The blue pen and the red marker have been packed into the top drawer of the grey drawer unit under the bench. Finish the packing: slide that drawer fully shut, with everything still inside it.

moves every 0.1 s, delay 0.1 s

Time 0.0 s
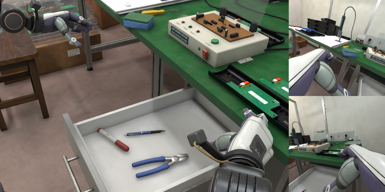C537 R541603358481560578582466546093t515490622i521603619m504605623r487605619l472601598e497572237 L451605472581558490480512403093t515510622i521397619m504395623r487394619l472399598e344585401

hold
L497504497503499500500
L494512492507498501500
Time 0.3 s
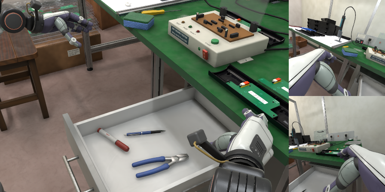C537 R541603358481560578582466546093t515490622i521603619m504605623r487605619l472601598e497572237 L451606472581558491480513403093t515510622i521397619m504395623r487394619l472398598e344585401

L490519485512497501500
L487524478516496501500
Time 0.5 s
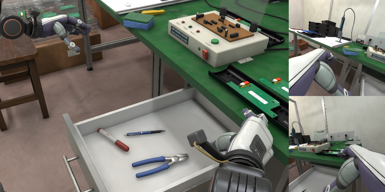C537 R541603358481560578582466546093t515490622i521603619m504605623r487605619l472601598e497572237 L449609470581559496482519403093t515510622i521397619m504395623r487394619l472398598e345587396

L485526472518496502500
L485525468518497503500
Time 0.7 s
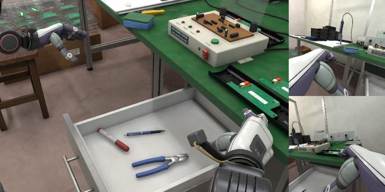C537 R541603358481560578582466546093t515490622i521603619m504605623r487605619l472601598e497572237 L446615465580559507485531406093t515510622i521397619m504395623r487394619l472398598e346588385

L486523465518498504500
L486523463519499504500
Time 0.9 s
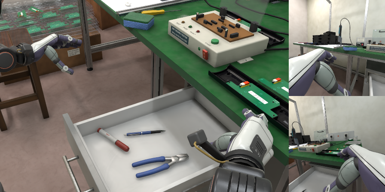C537 R541603358481560578582466546093t515490622i521603619m504605623r487605619l472601598e497572237 L443620459578560517486544411093t515510622i521397619m504395623r487394619l472398598e347587374

L485524461519500504500e495479480
L485525459518501505500e491478493
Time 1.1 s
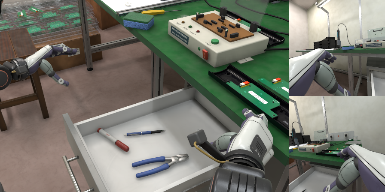C537 R541603358481560578582466546093t515490622i521603619m504605623r487605619l472601598e497572237 L440625450576559527485556419093t515510622i521397619m504395623r487394619l472398598e347583366

L485526457517502506500e489480504
L486528455517503507500e489486514
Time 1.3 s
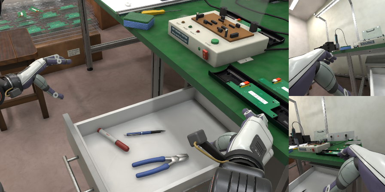C537 R541603358481560578582466546093t515490622i521603619m504605623r487605619l472601598e497572237 L436631442574558535482566427093t515510622i521397619m504395623r487394619l472398598e345578364

L487530455516505508500e490492520
L488532456514507509500e492498525
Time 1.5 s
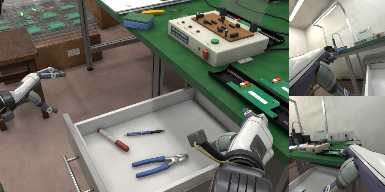C537 R541603358481560578582466546093t515490622i521603619m504605623r487605619l472601598e497572237 L433637432571557541477574437093t515510622i521397619m504395623r487394619l472398598e343575366

L489533458513510510500e493502530
L491535461511511510500e496509536
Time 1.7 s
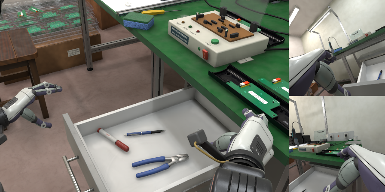C537 R541603358481560578582466546093t515490622i521603619m504605623r487605619l472601598e497572237 L431643422570557543469578446093t515510622i521397619m504395623r487394619l472398598e342574370

L495535464509513511500e498511539
L498533468507514512500e501513540
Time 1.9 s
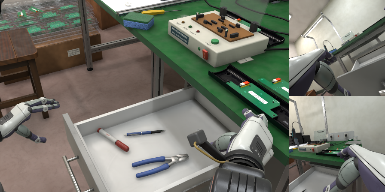C537 R541603358481560578582466546093t515490622i521603619m504605623r487605619l472601598e497572237 L429651413569559542459580456093t515510622i521397619m504395623r487394619l472398598e341576377

L501531474506515512500e502511536
L504529478504516512500e504511527
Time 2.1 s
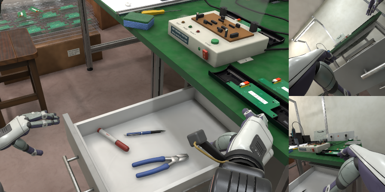C537 R541603358481560578582466546093t515490622i521603619m504605623r487605619l472601598e497572237 L429658406568563539447578465093t515510622i521397619m504395623r487394619l472398598e341579385

L507525481502516511500e504508519
L508520486500514509500
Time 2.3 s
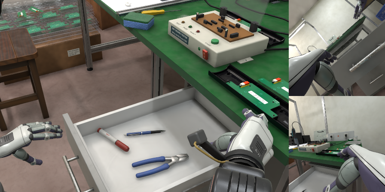C537 R541603358481560578582466546093t515490622i521603619m504605623r487605619l472601598e497572237 L430664401566568533437574475093t515510622i521397619m504395623r487394619l472398598e342581390

L507515490500511507500
L506511493500509506500
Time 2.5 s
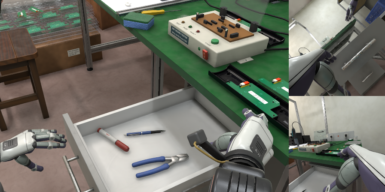C537 R541603358481560578582466546093t515490622i521603619m504605623r487605619l472601598e497571237 L432669398565571526431570481093t515510622i521397619m504395623r487394619l472398598e343583394

L504506496499506504500
L502502499499502501500
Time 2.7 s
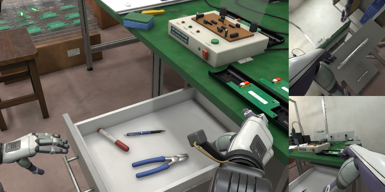C537 R541603358481560578582466546093t515490622i521603619m504605623r487605619l472601598e497571237 L433671397563574523427567486093t515510622i521397619m504395623r487394619l472398598e343584396

hold
hold
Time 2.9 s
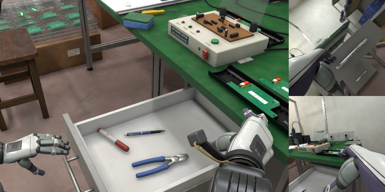C537 R541603358481560578582466546093t515490622i521603619m504605623r487605619l472601598e497571237 L433671396563574522427566486093t515510622i521397619m504395623r487394619l472398598e343584397

L506499503
L513499507
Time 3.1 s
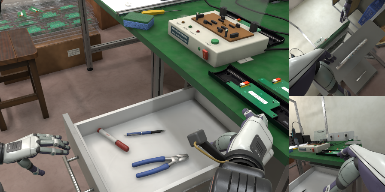C537 R541603358481560578582466546093t515490622i521603619m504605623r487605619l472601598e497571237 L433671397563574522427566486093t515510622i521397619m504395623r487394619l472398598e343584397

L519500510500499499500
L523500512
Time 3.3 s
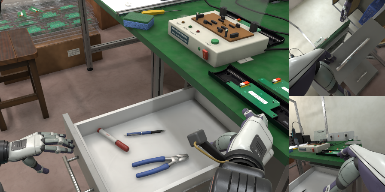C537 R541603358481560578582466546093t515490622i521603619m504605623r487605619l472601598e497571237 L437671398563574522427567486093t515510622i521397619m504395623r488395620l472398598e344585397

L533500517499498499500
L540500521
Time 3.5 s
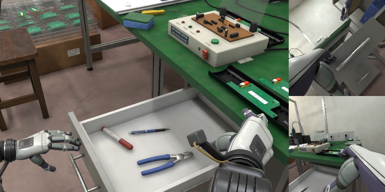C537 R541603358481560578582466546093t515490622i521603619m504605623r487605619l472601598e497571237 L442671401564574523428567485093t515510622i521397619m504395623r488396620l472398598e345587397

L545500523499498499500r499498499
L547500524499498499500
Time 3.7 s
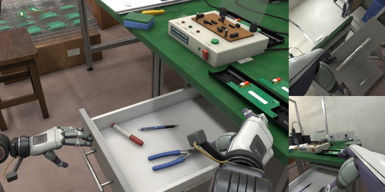C537 R541603358481560578582466546093t515490622i521603619m504605623r487605619l472601598e497571237 L451671406564573523428568483093t515510622i521397619m504395623r488396620l472398598e348592397

L548500524499498499500r498498499
L548500525499498500500
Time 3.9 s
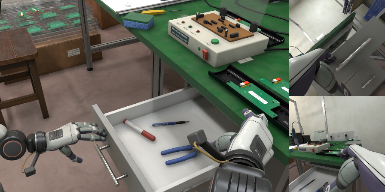C537 R541603358481560578582466546093t515490622i521603619m504605623r487605619l472601598e497571237 L461671411565573524430569482093t515510622i521397619m504395623r488396619l472398598e352597397

L548500525500497500500
L547500524500497499500r498499500
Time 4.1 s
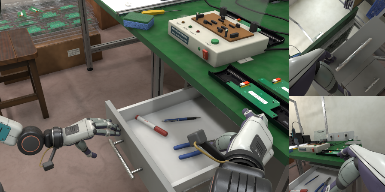C537 R541603358481560578582466546093t515490622i521603619m504605623r487605619l472601598e497571237 L472671416564573524430569480093t515510622i521397619m504395623r488395619l472398598e358603397

L547500524499498499500
L547500524499498499500
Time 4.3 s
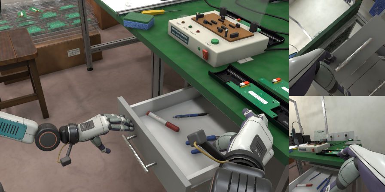C537 R541603358481560578582466546093t515490622i521603619m504605623r487605619l472601598e497572237 L482671421565572526431569479093t515510622i521397619m504396623r487395619l472398598e365609396

L547500524499498499500r499498500
L546500524499498499500m500498500r499497499
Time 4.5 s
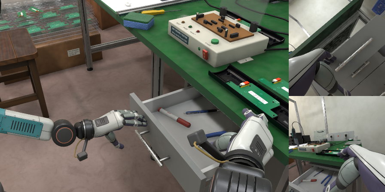C537 R541603358481560578582466546093t515490622i521603619m504605623r487605619l472601598e497572237 L493671427565571526432570478093t515510622i521397619m504396623r487395620l472398598e372615397

L547500524499498499500
L547500524500498499500r500497499
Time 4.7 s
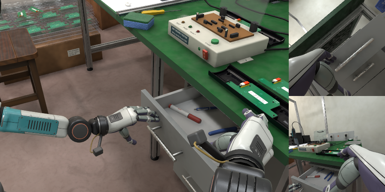C537 R541603358481560578582466546093t515490622i521603619m504605623r487605619l472601598e497572237 L503672432565571526433570476093t515510622i521397619m504396623r487395620l472398598e381620398

L547500524500498499500r500496498
L546500523499498499500r500496498
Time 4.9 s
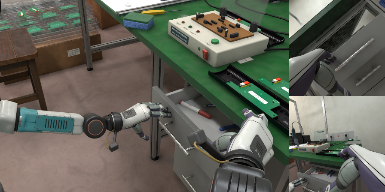C537 R541603358481560578582466546093t515490622i521603619m504605623r487605619l472601598e497572237 L513672437566570528434571475093t515510622i521397619m504396623r487394619l472398598e391623400

L542500521499498499500m499497499
L537500519499498500500
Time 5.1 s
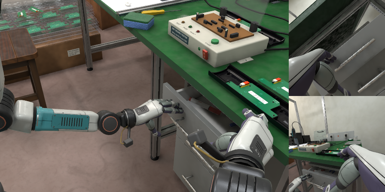C537 R541603358481560578582466546093t515490622i521603619m504605623r487605619l472601598e497572237 L523672442566570528436572474093t515510622i521397619m504396623r487392619l472398598e401626402

L530500516500498500500
L525499513r501499499e525501511
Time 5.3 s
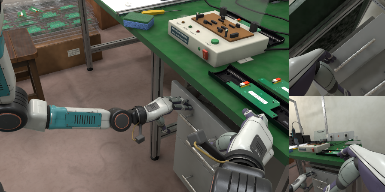C537 R541603358481560578582466546093t515490622i521603619m504605623r487605619l472601598e497572237 L531672446566570528436572472093t515510622i521397619m504395623r487391618l472398598e409627404

L519500510r501503501
L515500508r501504501
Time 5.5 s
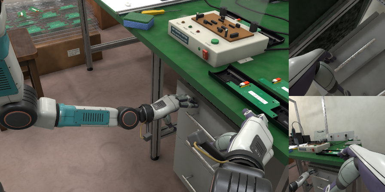C537 R541604358481560578582466546093t515490622i521603619m504605623r487605619l472601598e497572237 L536672449566569529436572472093t515510622i521397619m504394623r487390618l472398598e415627406

L512500506m501500500
L509499505m500501500r500502501
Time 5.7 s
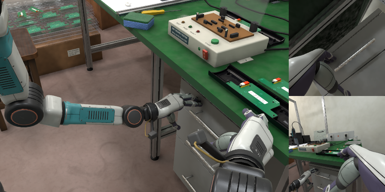C537 R541603358481560578582466546093t515490622i521603619m504605623r487605619l472601598e497572237 L539672450566569529437572472093t515510622i521397619m503396623r488393619l472398598e419627409

L507501504499500500500
L506502503m500495500r499499500
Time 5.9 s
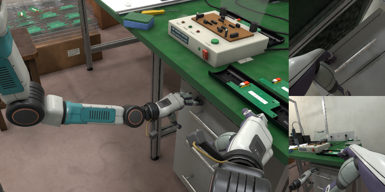C537 R540603358481560578582466546093t515490622i521603619m504605623r487605619l472601598e497572237 L539671450566568530438573472093t515510622i521397619m504399623r488397620l472398598e420627409

Lm500494499r499498499
Lm500493499r499497499
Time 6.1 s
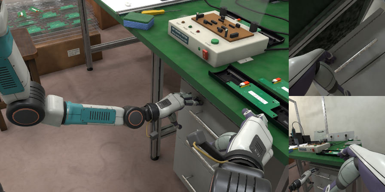C537 R541603358481560578582466546093t515490622i521603619m504605623r487605619l472601598e497572237 L540671450567567531439574472093t515510622i521397619m504400623r488397620l472398598e420627409

L504502503m500491499
L495502498r499496499
L484501492m500490499
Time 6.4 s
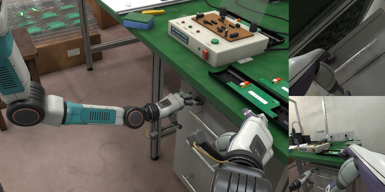C537 R541603358481560578582466546093t515490622i521603619m504605623r487605619l472601598e497572237 L539671450567567531439574472093t515510622i521397619m504399623r488396620l472398598e420627409

R499499500 L468499483r500499500
L457497477m500502500r500501500
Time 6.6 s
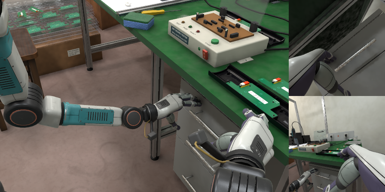C537 R541604358481560578582466546093t515490622i521603619m504605623r487605619l472601598e497572237 L537672449566569530438573472093t515510622i521397619m504392623r487393619l472398598e417627408

L454494475m500504500
L456492476m500504500r500501500
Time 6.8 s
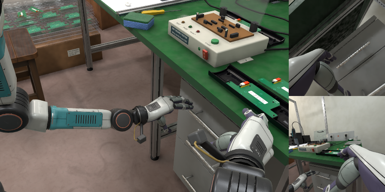C537 R541603358481560578582466546093t515490622i521603619m504605623r487605619l472601598e497572237 L528671444566569529437572472093t515510622i521397619m504390622r487393619l472398598e407627403

L464493481m500502500
L475495487
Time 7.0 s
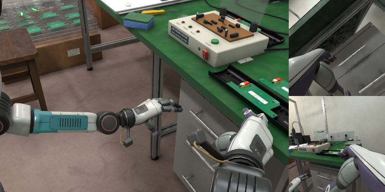C537 R541603358481560578582466546093t515490622i521603619m504605623r487605619l472601598e497572237 L518669439566570529437572472093t515510622i521397619m504394623r487394619l472398598e397626397

L488497494
L496499498
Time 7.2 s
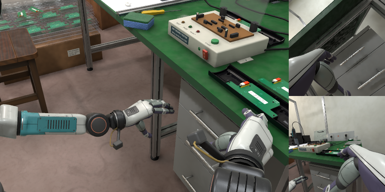C537 R541603358481560578582466546093t515490622i521603619m504605623r487605619l472601598e497572237 L512668436566569529437572472093t515510622i521397619m504394623r487394619l472398598e392624395

hold
hold
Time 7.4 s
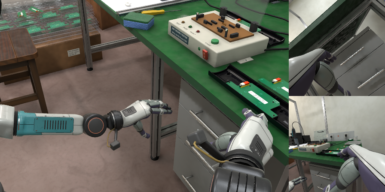C537 R541603358481560578582466546093t515490622i521603619m504605623r487605619l472601598e497572237 L511668435566569529437572472093t515510622i521397619m504394623r487394619l472398598e391624394

hold
hold
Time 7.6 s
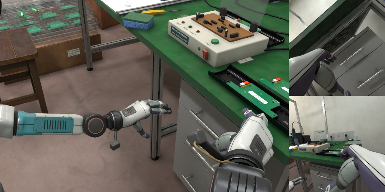C537 R541603358481560578582466546093t515490622i521603619m504605623r487605619l472601598e497572237 L511668435566569529437572472093t515510622i521397619m504394623r487394619l472398598e391624394

hold
hold
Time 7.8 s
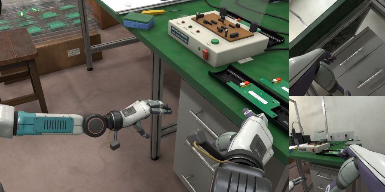C537 R541603358481560578582466546093t515490622i521603619m504605623r487605619l472601598e497572237 L511668435566569529437572472093t515510622i521397619m504394623r487394619l472398598e391624394

hold
hold
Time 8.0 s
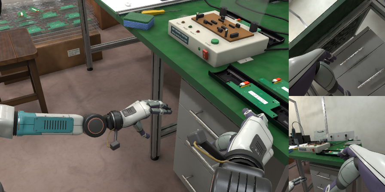C537 R541603358481560578582466546093t515490622i521603619m504605623r487605619l472601598e497572237 L511668435566569529437572472093t515510622i521397619m504394623r487394619l472398598e391624394

done
